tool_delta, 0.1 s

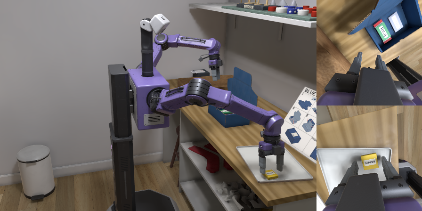R 473 739 1128, 4 98 -18, -97 0 -25, 71. L 368 568 1916, 13 98 -15, -50 -6 -86, 42. Base. Camera 778, 0 37 93, 100 1 0

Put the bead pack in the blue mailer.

R496501518500500501500 L500500500 B500500500
